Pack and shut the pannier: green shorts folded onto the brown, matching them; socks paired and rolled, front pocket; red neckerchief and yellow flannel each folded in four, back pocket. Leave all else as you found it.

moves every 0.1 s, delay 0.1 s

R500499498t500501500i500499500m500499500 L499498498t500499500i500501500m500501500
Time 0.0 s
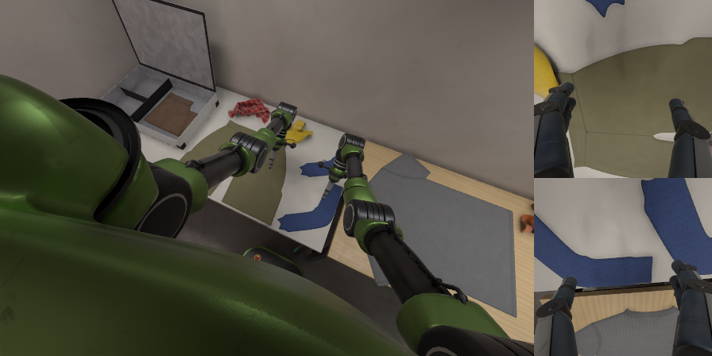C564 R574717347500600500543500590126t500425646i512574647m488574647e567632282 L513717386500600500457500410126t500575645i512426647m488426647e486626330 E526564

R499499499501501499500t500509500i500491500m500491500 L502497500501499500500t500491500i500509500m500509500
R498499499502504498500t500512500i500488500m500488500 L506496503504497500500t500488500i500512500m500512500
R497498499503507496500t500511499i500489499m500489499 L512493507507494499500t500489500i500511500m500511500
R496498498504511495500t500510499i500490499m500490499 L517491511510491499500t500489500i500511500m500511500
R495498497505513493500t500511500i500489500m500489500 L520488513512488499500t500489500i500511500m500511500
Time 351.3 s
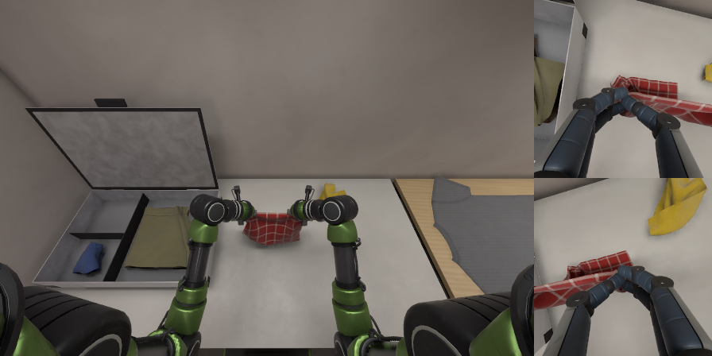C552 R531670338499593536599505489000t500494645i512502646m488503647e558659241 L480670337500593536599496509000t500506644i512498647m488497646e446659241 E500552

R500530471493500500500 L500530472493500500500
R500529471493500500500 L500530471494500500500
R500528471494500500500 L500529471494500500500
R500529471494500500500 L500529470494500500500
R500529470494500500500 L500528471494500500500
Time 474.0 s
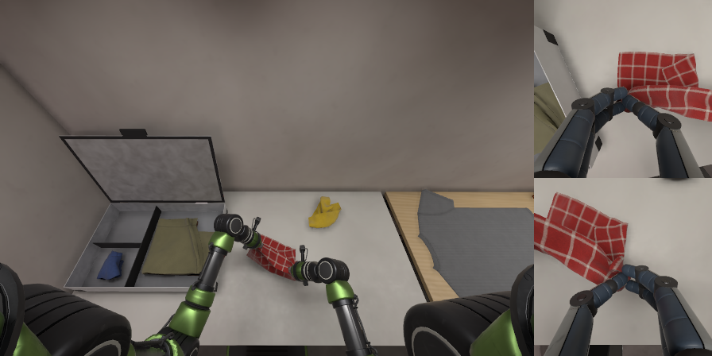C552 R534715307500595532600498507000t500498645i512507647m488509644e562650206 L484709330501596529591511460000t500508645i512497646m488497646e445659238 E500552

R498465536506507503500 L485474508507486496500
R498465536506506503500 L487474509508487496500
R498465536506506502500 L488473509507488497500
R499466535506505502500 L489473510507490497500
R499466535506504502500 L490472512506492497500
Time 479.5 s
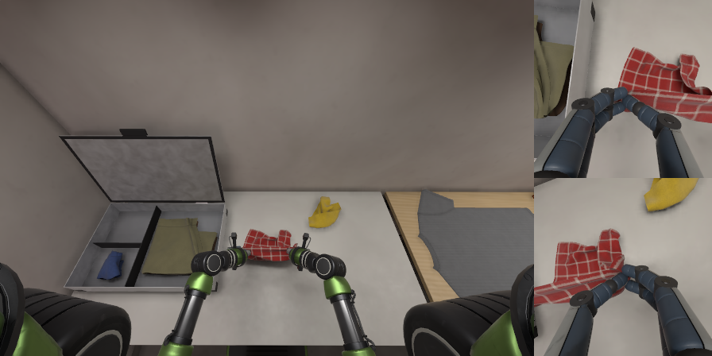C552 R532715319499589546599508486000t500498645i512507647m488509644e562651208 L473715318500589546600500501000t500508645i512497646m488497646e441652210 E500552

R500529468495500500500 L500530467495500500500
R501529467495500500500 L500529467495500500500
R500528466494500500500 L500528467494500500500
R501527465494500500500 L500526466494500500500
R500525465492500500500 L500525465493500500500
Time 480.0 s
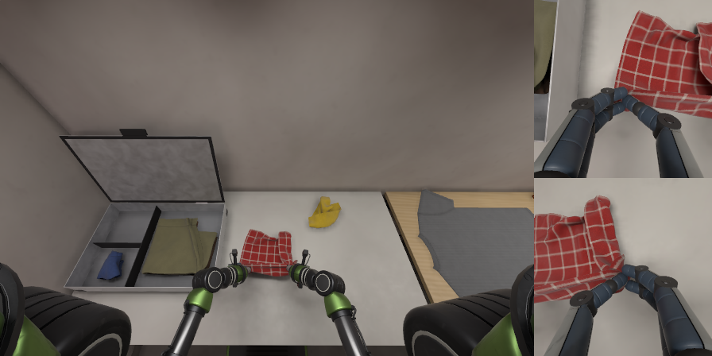C552 R533727305499592539599507485000t500498645i512507647m488509644e565648202 L473727305500592539600500501000t500508645i512497646m488497646e438649203 E500552

R500523465491500500500 L500523464491500500500
R500520466491500500500 L500521466491500500500
R501518469492500500500 L500518469491500500500
R501514475493500500500 L499514475493500500500
R500510481495500500500 L500510482495500500500
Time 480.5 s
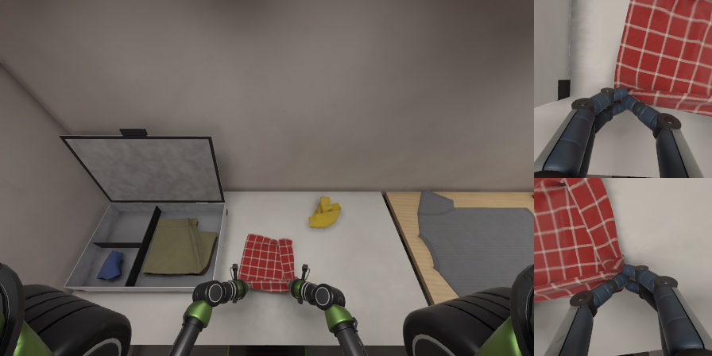C552 R533736291499596528599505485000t500498645i512507647m488509644e568646198 L473736291500596528600500501000t500508645i512497646m488497646e435647200 E500552

R500505489 L500505489
R500502495498500500500
L499501498499500500500
hold
hold
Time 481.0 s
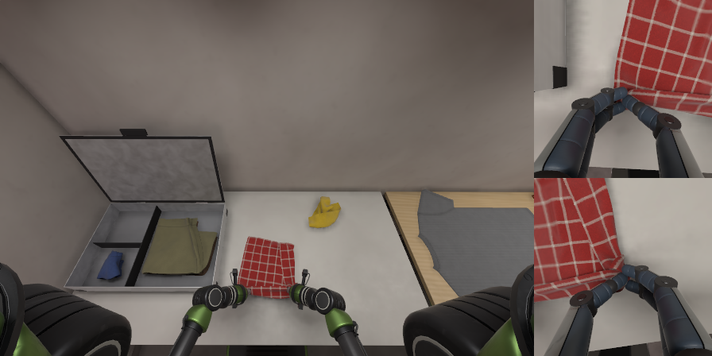C552 R533738287499597524599504485000t500498645i512507647m488509644e569645197 L473738287500597525600500501000t500508645i512497646m488497646e434646199 E500552

hold
R500502503498502500500 L500500503499500500500
R500505507496503500500 L500500506498500500500
R499509512493505500500 L501501511496500500500
R499512515491507500500 L501502515494500500500
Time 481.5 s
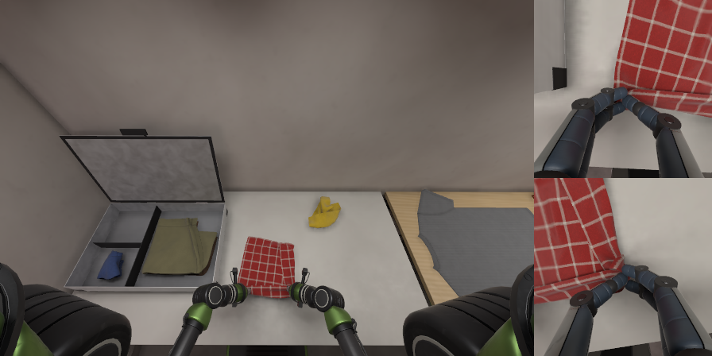C552 R533739289500598522598504482000t500498645i512507647m488509644e569646198 L473738288500597523600500501000t500508645i512497646m488497646e435647200 E500552

R499515518489509501500 L502503518493500500500
R498516519489510501500 L502504519493500500500
R498515519489510501500 L502504518493500500500
R498514517490509501500 L502505516494500500500t500487494
R499511513492508500500 L502504513495500500500
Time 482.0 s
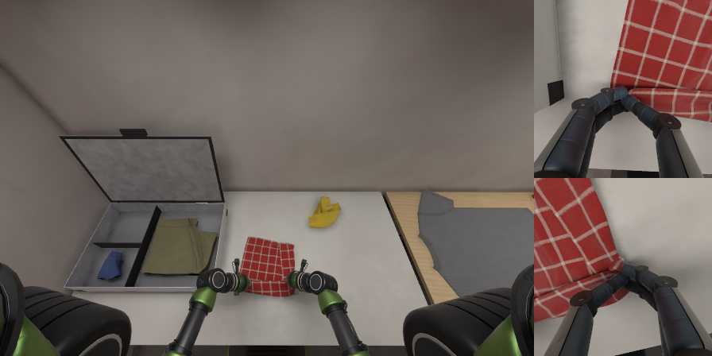C552 R532745296500600506595501468000t500498645i512507647m488509644e564652211 L474740295500599513600500501000t500507645i512497646m488497646e440652209 E500552

R500509509494506500500 L502504509
R500505505 L501502506498500500500
hold
hold
hold
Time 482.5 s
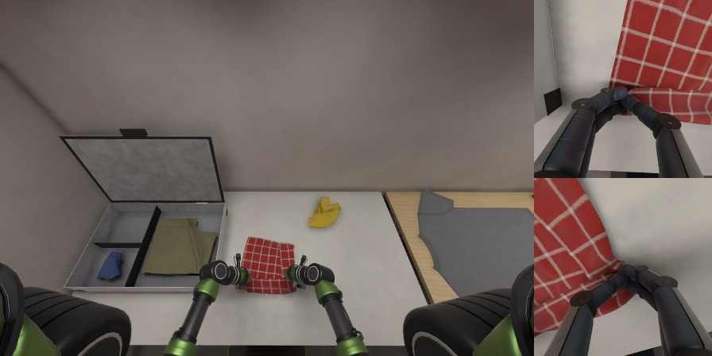C552 R532747298501600500593499463000t500498644i512507647m488509644e563654216 L474741298500599510600500501000t500507645i512497647m488497646e441654213 E500552

hold
hold
L501500500
hold
L501500500
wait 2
Rt500510494i500488494m500496498
Rt500498498i500499497m500503500
Rt500484501i500510499m500510502
Rt500481502i500515500m500512503
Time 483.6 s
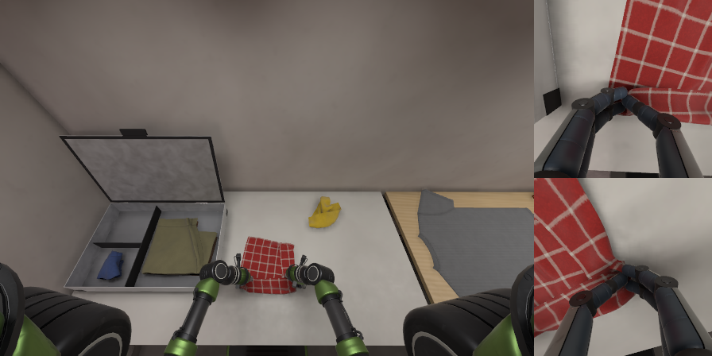C552 R532747298501600500593499463000t500497644i512507647m488510644e563654216 L474741298500599510600500501000t500507645i512497647m488497646e441654214 E500552

Rt500482502i500514501m500511503
Rt500491500i500508500m500505501
Ri500503500
hold
hold
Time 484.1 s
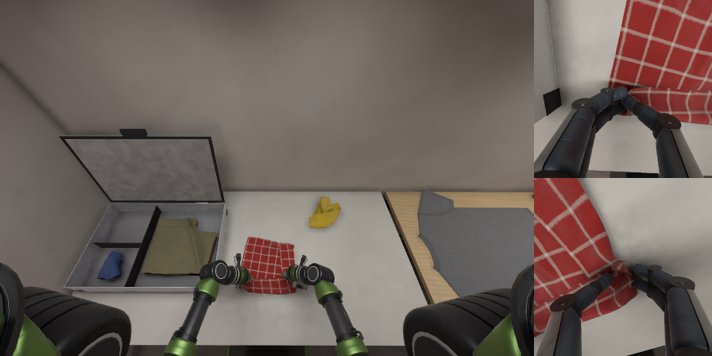C552 R532748298501600500593499463029t500477645i512522647m488522647e563654216 L474741298500599510600500501000t500507645i512497647m488497646e441654213 E500552

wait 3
R500497500
R501493501
R502489502
R502486502
R503483503500495500500
R503482503500490500500
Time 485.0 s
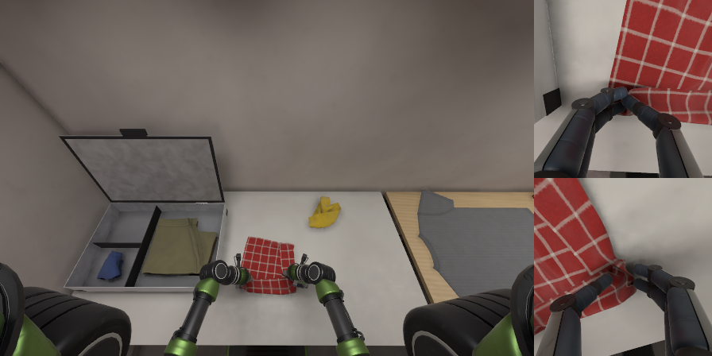C552 R532743299501600500593500464029t500477645i512522647m488522647e563654214 L474741298500599510600500501000t500507645i512497647m488497646e441654214 E500552

R504483504500487501500
R503485504499486501500
R503489504499488500500
R502492503499490500500
R501495502
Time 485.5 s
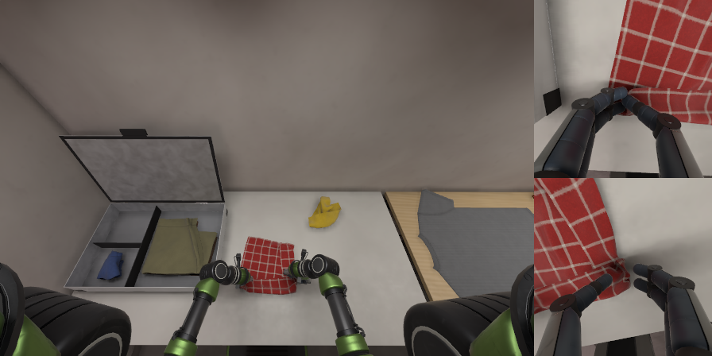C552 R534738301500600500598500481029t500477645i512522647m488522647e560654216 L474741298500599510600500501000t500507645i512497647m488497646e441654213 E500552

hold
hold
hold
R500502499500498502500t500503501i500496500m500496500
R499504499501496505500t500504501
R499506498501493508500t500501500i500498500m500498500
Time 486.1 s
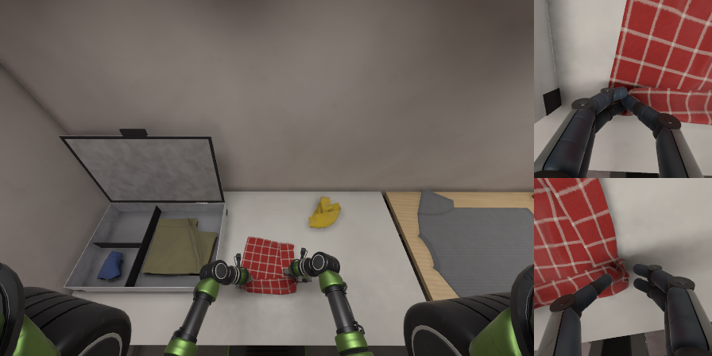C552 R534737301500600500599500484027t500477645i512522647m488521647e560655217 L474741298500599510600500501000t500507645i512497647m488497646e441654214 E500552

R498508498501491511500t500506498i500495499m500494499
R498511499501490512500t500501500i500499500m500499500
R497513499501490513500
R497514499501493509500
R497514500
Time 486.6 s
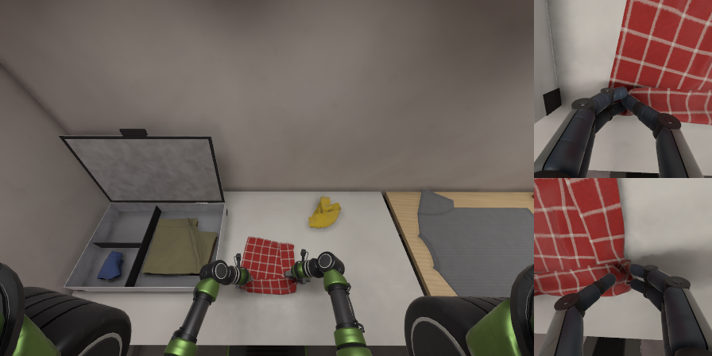C552 R533741300485599500599515496019t500481645i512517646m488517647e557656220 L474741298500599510600500501000t500507645i512497647m488497646e441654214 E500552

R497514500
R497512499
R497510499
R497507500
R498504500
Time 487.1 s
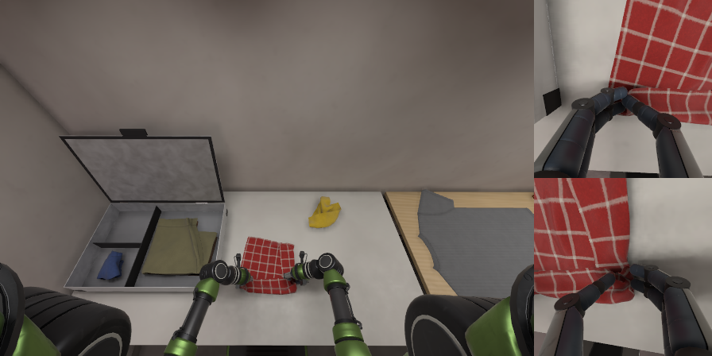C552 R531746300481598500598519499020t500480646i512518647m488517647e556656223 L474741298500599510600500501000t500507645i512497647m488497646e441654213 E500552

hold
hold
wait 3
R500501499
hold
hold
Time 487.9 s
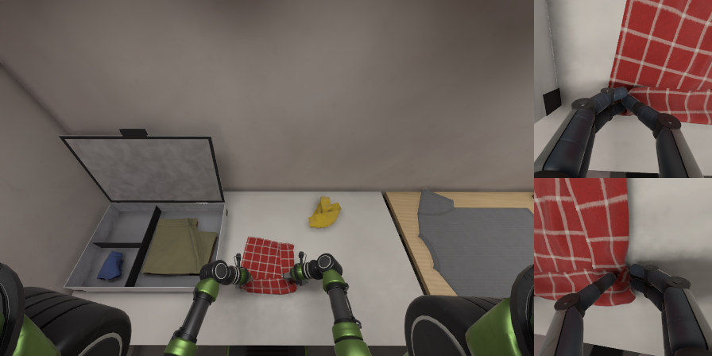C552 R531748300481598500598519499020t500480646i512518647m488518647e557656224 L474741298500599510600500501000t500507645i512497647m488497646e441654213 E500552

R500500500
hold
hold
hold
hold
R500501500
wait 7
R499500499
hold
hold
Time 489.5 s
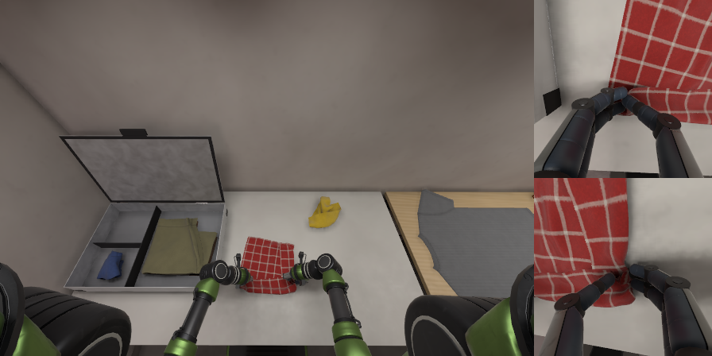C552 R531748300481598500598519499020t500480646i512518647m488518647e557657224 L474741298500599510600500501000t500507645i512497647m488497646e441654213 E500552

R500501499
hold
hold
R500500500
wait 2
R501500500
R502500500m500501500
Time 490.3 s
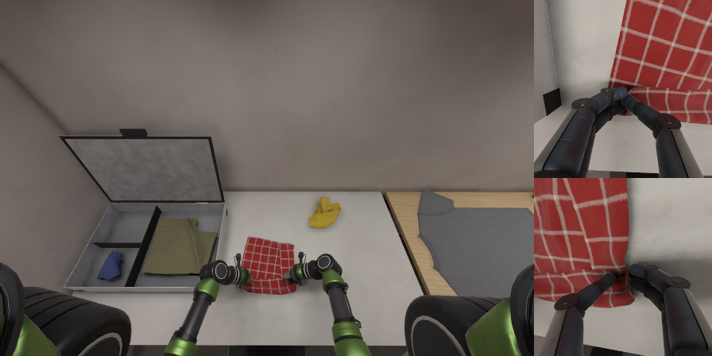C552 R531748300481598500598519499020t500480646i512518647m488518647e557657224 L474741298500599510600500501000t500507645i512497647m488497646e441654213 E500552

R504501500
R506501500
R508501500
R509501500
R510502500
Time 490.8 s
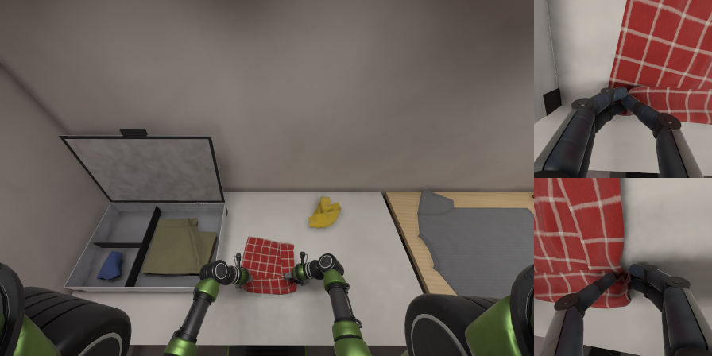C552 R533749301481598500598519499020t500480646i512517646m488517646e556657225 L474741298500599510600500501000t500507645i512497647m488497646e441654214 E500552

R510502500
R510502500i500502501
R509502500i500503501m500503501
R508502500i500504501
R507502500
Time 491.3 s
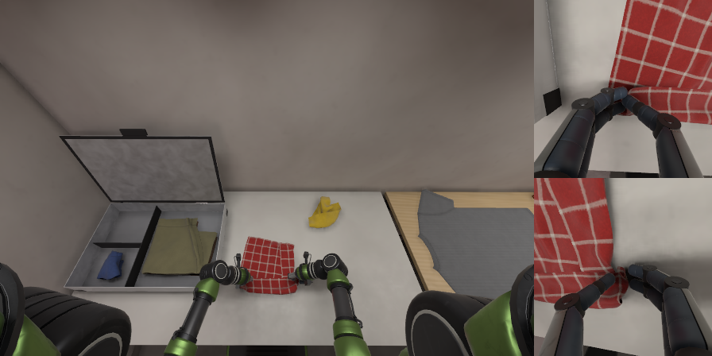C552 R537749301481598500598519499018t500480646i512516646m488516646e555657225 L474741298500599510600499501000t500507645i512497647m488497646e441654214 E500552

R505502500i500505502m500505502
Ri500506502
hold
Ri500507502m500506502
hold
Ri500507503m500507503
R500499500t500497500i500511503m500510503
R501496500500497499500i500512503m500511503
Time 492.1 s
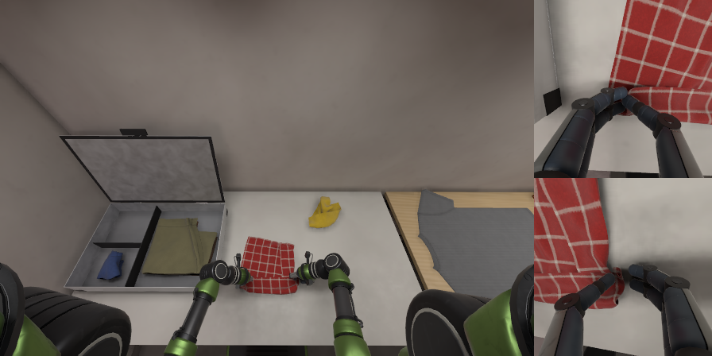C552 R538749301481598500598519499019t500480646i512516646m488516646e555657226 L474741298500599510600499501000t500507645i512497647m488497646e441654214 E500552

R502491500501493498500i500512502m500511502
R503484501502488497500m500509501
R503478502503485496500i500501500m500501500
R502476503502482496500i500495499m500495499
R501478504502479496500i500493498m500494498
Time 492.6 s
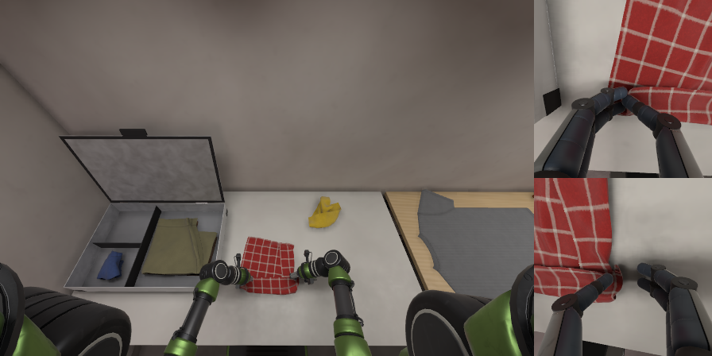C552 R539744301484599500598516510033t500478646i512528648m488528648e555657225 L474741298500599510600500501000t500507645i512497647m488497646e441654213 E500552

R499480507501477496500
R499481509501477496500m500498499
R499483511501477496500i500499500m500499500
R499484512502477496500
R499486513502477496500
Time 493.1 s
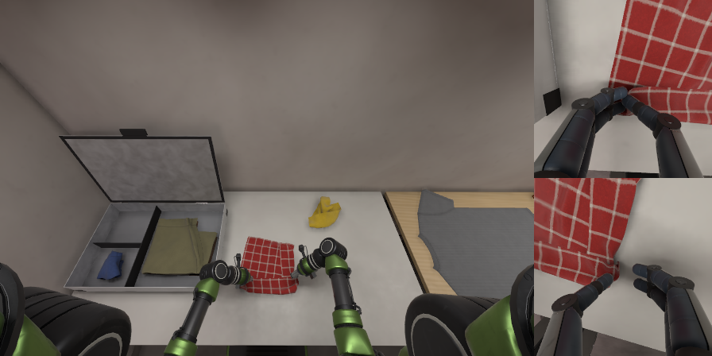C552 R539735305491600499590509543027t500478646i512521646m488522647e557658231 L474741298500599510600500501000t500507645i512497647m488497646e441654213 E500552

R498488513502477496500
R498489514501477496500
R498491514501477497500
R498492514501477497500
R498495513502478497500
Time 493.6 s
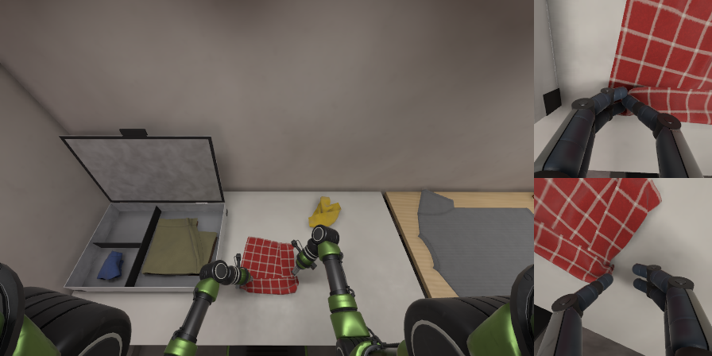C552 R538731310496600499574504568027t500478646i512521647m488521647e558659238 L474741298500599510600500501000t500507645i512497647m488497646e441654213 E500552

R498498509502483497500
hold
hold
R500499500
hold
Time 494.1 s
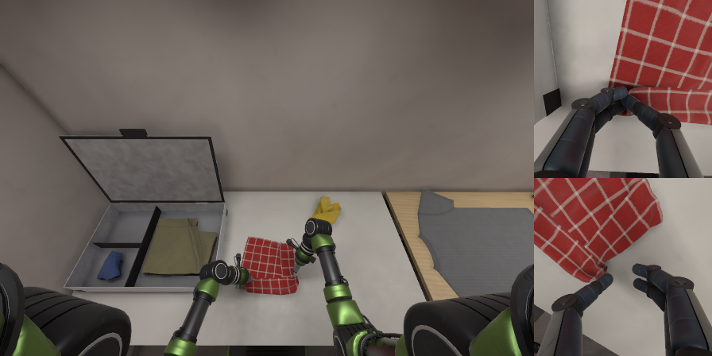C552 R538730313499600501558500582027t500478646i512521647m488521647e557659243 L474741298500599510600500501000t500507645i512497647m488497646e441654213 E500552

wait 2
R499500501501498500500
R498500502503495499500
R497500504506491499500
R497500506508488498500
R497500507510485498500
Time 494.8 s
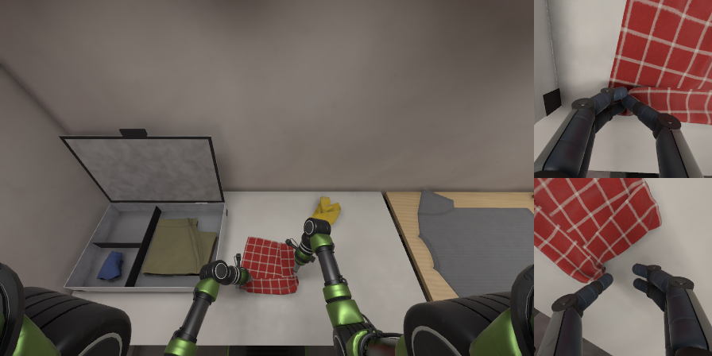C552 R537730314500600503554497584027t500478646i512521647m488521647e557659243 L474741298500599510600500501000t500507645i512497647m488497646e441654213 E500552

R496501508511484498500
R496501508511483498500
R496501508511483498500
R496501508509482497500
R496501508507481496500
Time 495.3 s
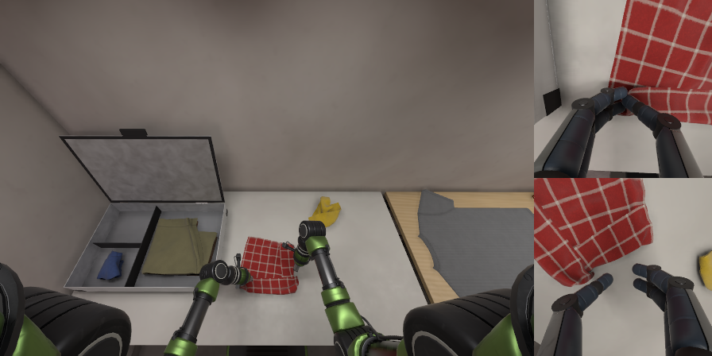C552 R536731319500598519531482593027t500478646i512521647m488521647e558659241 L474741298500599510600500501000t500507645i512497647m488497646e441654213 E500552

R496501508505481495500
R496501508503480495500
R496501508501480495500
R496501508501480495500
R496501508501480495500
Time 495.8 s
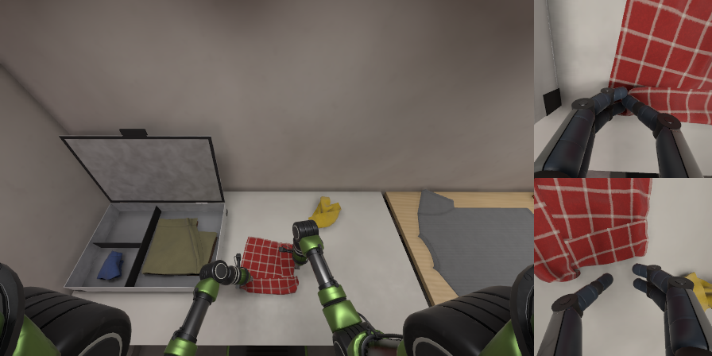C552 R534731322500597525503475597027t500478646i512521647m488521647e557659244 L474741298500599510600500501000t500507645i512497647m488497646e441654213 E500552

R496501507501480495500
R496501507501480494500
R496501507501480494500
R496501507501480494500
R496501507501480495500
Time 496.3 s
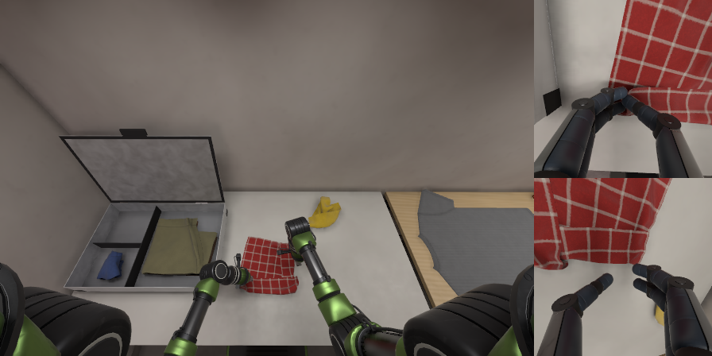C552 R532732326500597526477475594027t500478646i512521647m488521647e556659247 L474741298500599510600500501000t500507645i512497647m488497646e441654213 E500552

R496501507501480495500
R496501507501480495500
R496501507500480495500
R495502507499480495500
R495502507498480495500
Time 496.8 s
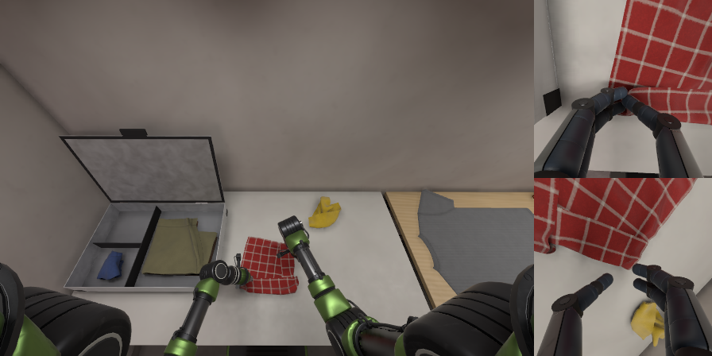C552 R530733329499596527447477581027t500478646i512521647m488521647e554658251 L474741298500599510600500501000t500507645i512497647m488497646e441654213 E500552

R495502508497480495500
R495501508497480496500
R495501508496480496500
R494502508496480496500
R494502508496480496500
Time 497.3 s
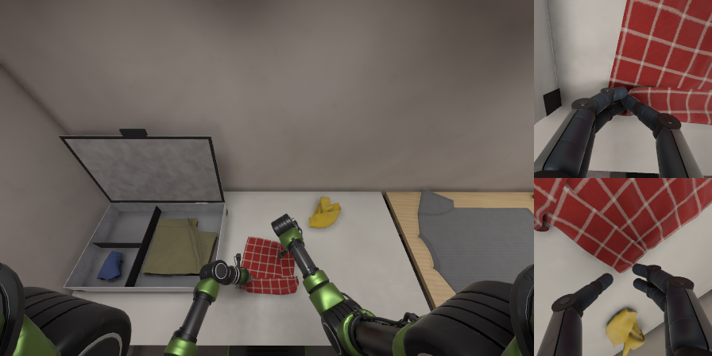C552 R528734332498598522424484564027t500478646i512521647m488521647e552658256 L474741298500599510600500501000t500507645i512497647m488497646e441654213 E500552

R494502507496481496500
R494502507496481496500
R494503507496480496500
R494503506496480496500
R494503506496480496500
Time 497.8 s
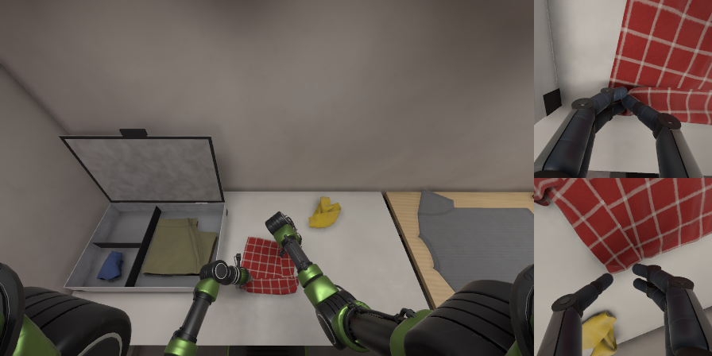C552 R526735336499599515409492541027t500478646i512521647m488521647e549657260 L474741298500599510600500501000t500507645i512497647m488497646e441654213 E500552

R495504505495481496500
R496505505494481497500
R496507505493481498500
R497508504492482499500
R497508504493484499500
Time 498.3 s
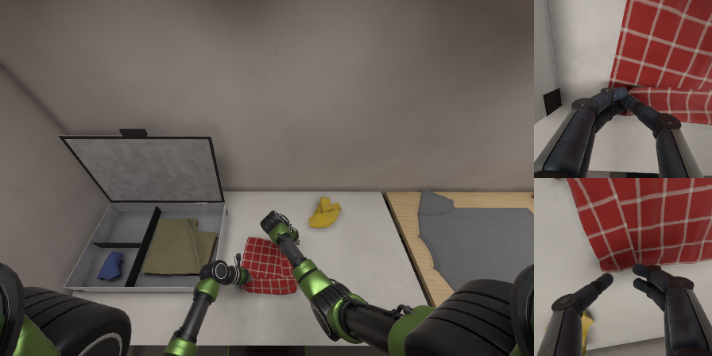C552 R524737338500600507401499514027t500478646i512521647m488521647e546656265 L474741298500599510600499501000t500507645i512497647m488497646e441654213 E500552

R498506502494488499500
R499505501496491500500
hold
hold
R500500499500499500500
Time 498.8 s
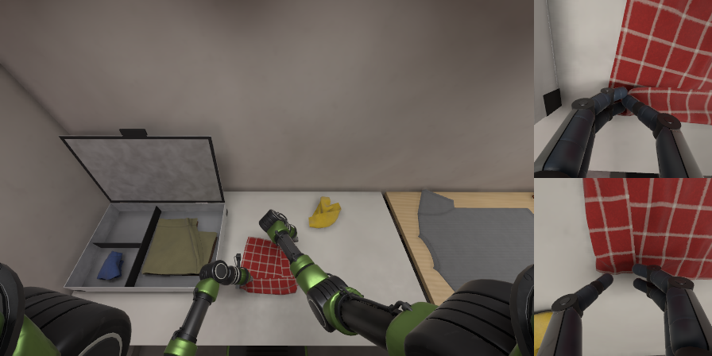C552 R523740339500600500400500500027t500478646i512521647m488521647e544655267 L474741297500599510600499501000t500507645i512497647m488497646e441654213 E500552

hold
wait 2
R500502499
R500504500
R500508500
R500510500
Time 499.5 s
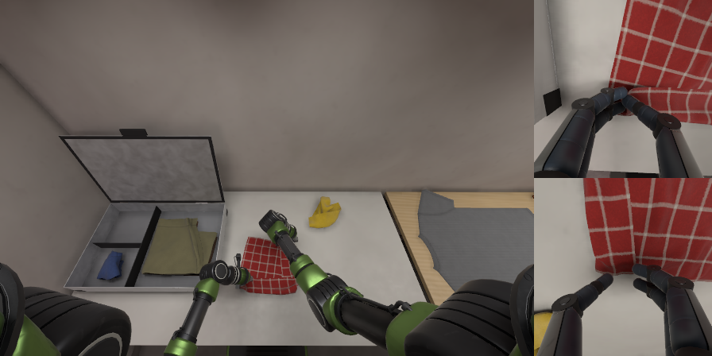C552 R523741339500600500400500499027t500478646i512521647m488521647e544655268 L474741298500599510600499501000t500507645i512497647m488497646e441654213 E500552

R501512500
R501513500
R501513500
R500512499
R500509499
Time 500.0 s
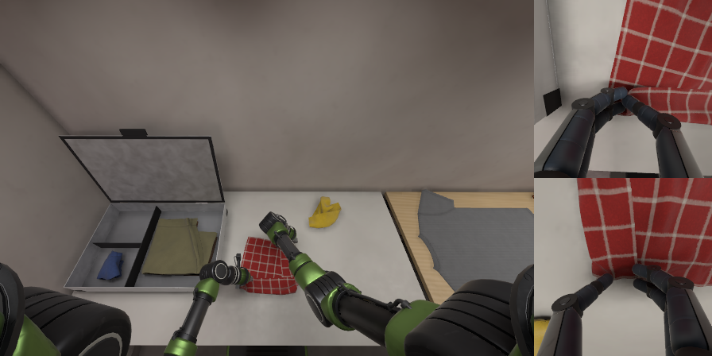C552 R523745339500600500400500499027t500478646i512521647m488521647e543654270 L474741298500599510600499501000t500507645i512497647m488497646e441654213 E500552

R500506499
R500503500
hold
hold
hold
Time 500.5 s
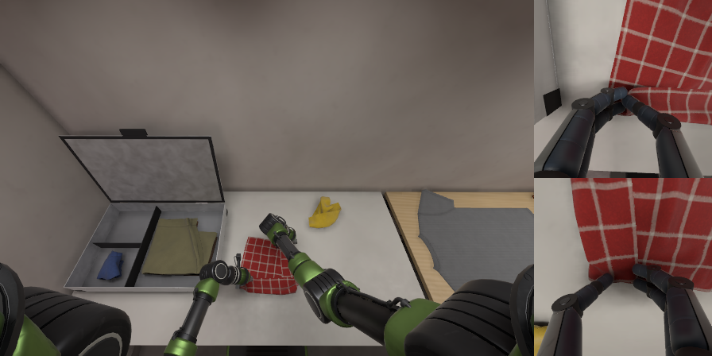C552 R523748339500600500400500499027t500478646i512521647m488521647e542653272 L474741297500599510600499501000t500507645i512497647m488497646e441654213 E500552

hold
R501500499
R501501499
R500502499
R500502499
hold
R500501499
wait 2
Rt500501500
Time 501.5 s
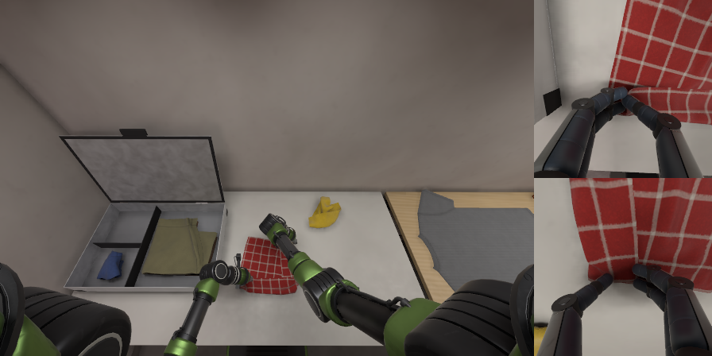C552 R523749340500600500400500499026t500478646i512521647m488521647e542653272 L474741298500599510600499501000t500507645i512497647m488497646e441654213 E500552

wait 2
Rt500505500i500495500m500495500
hold
Rt500505500i500495500m500495500
Rt500505500i500495500m500495500
Rt500505500i500495500m500495500
Rt500505500i500495500m500495500
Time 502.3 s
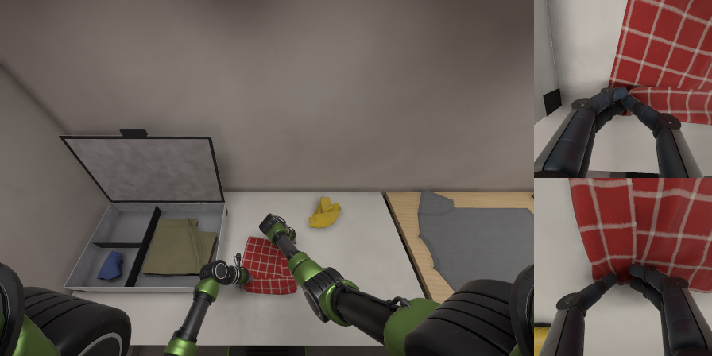C552 R523749340500600500400500499015t500484646i512516647m488516647e542653273 L474741298500599510600499501000t500507645i512497647m488497646e441654213 E500552

Rt500505500i500495500m500495500
Rt500505500i500495500m500495500
Rt500505500i500495500m500495500
R501500499t500505500i500494500m500495500
Rt500505500i500494500m500495500
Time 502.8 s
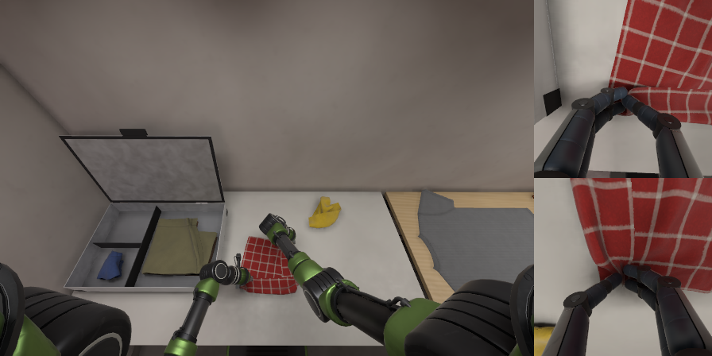C552 R523749340500600500400500499000t500491646i512509647m488509647e542653273 L474741298500599510600499501000t500507645i512497647m488497646e441654213 E500552

Rt500506500i500494500m500494500
Rt500501499i500494499m500493499
Rt500506498i500494498m500495498
Rt500512495i500490496m500491496
Rt500517492i500488494m500488494
Ri500487494m500487494
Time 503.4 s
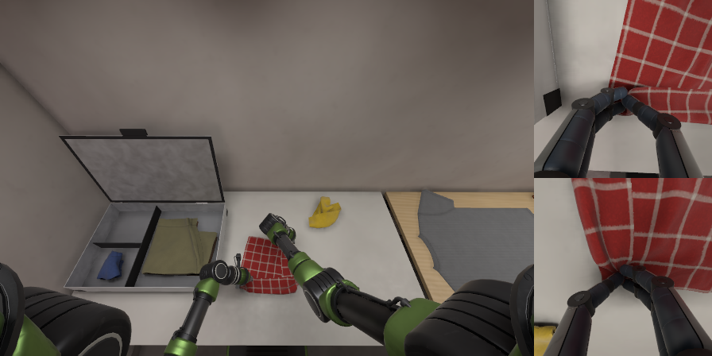C552 R523749340500600500400500499000t500493646i512504648m488505648e542653272 L474741298500599510600499501000t500507645i512497647m488497646e441654213 E500552

hold
R500501498
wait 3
R501497499
R501493498
R502488498
R502484498501500500500
R504481499502502500500
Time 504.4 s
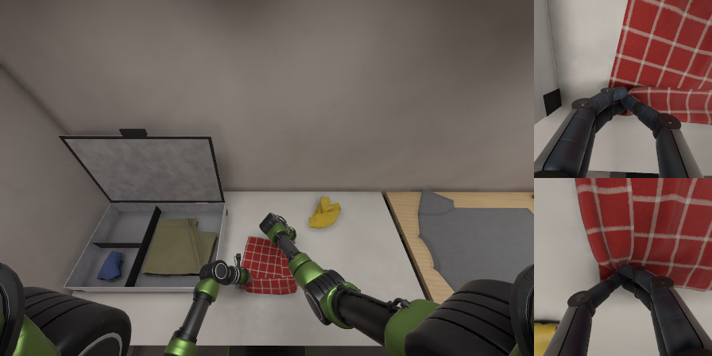C552 R523746339500600500400500499000t500494646i512504648m488505648e543654270 L474741297500599510600499501000t500507645i512497647m488497646e441654213 E500552

R507481498503505500500
R509482497504507500500
R511484496504507500500
R510488496503506500500
R508491497
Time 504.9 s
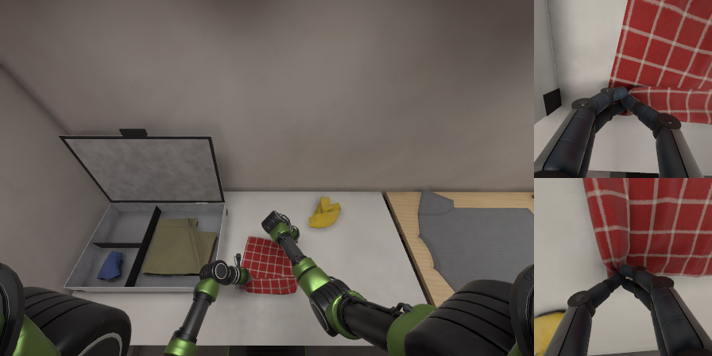C552 R526739339500600505400500507000t500494646i512504648m488505648e547656264 L474741298500599510600499501000t500507645i512497647m488497646e441654213 E500552

R505495498501502500500
hold
hold
hold
R502498498500497500500 L500500499i500510495
R505496498499492500500 L500501499t500494496i500503497m500503497
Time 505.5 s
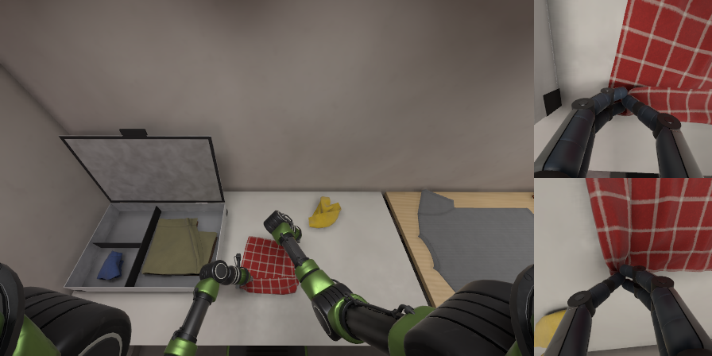C552 R528738338500600505400500508000t500494646i512504648m488505648e548656263 L474741298500599510600499501000t500507645i512497647m488497646e441654213 E500552

R508494498498486500500 L500502499t500506499i500491499m500491500
R510492498497482500500 L500503499t500514501i500485500m500484501
R510491498497480500500 L501503499t500515502i500482501m500483501
R510491498497481499500 L501503499i500488501
R508493498498484499500 L501503499t500504500i500495500m500495500
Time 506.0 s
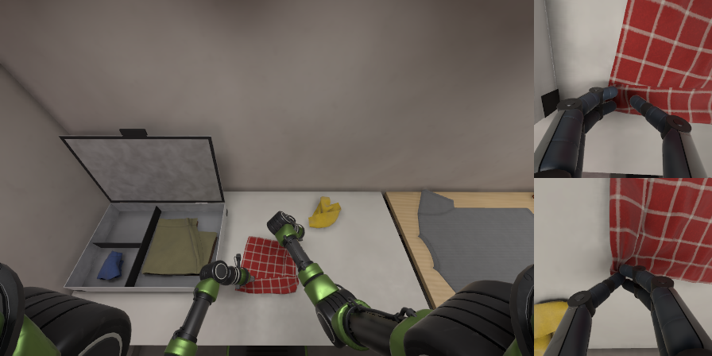C552 R531735338499600502401500487000t500494646i512504648m488505648e550657260 L474742298500599510600499501021t500520645i512482646m488482646e441654213 E500552

R506494499499487499500 L500502499
hold
R502498499500496500500
hold
hold
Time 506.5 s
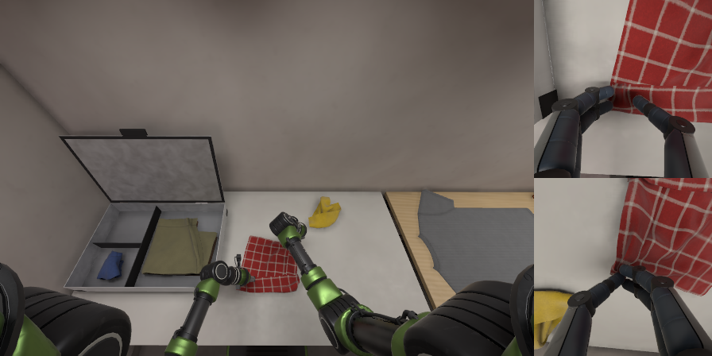C552 R533733338500600500404500473000t500494646i512504648m488505648e551658257 L474743298500599510600499501026t500522645i512479646m488479646e441654214 E500552

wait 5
R501499499500497500500 L500496498
R502498499500494500500 L499491498
R503497499500489500500 L498485498
R503496499500486500500 L498481499500499501500
R504496498500483500500 L498479500
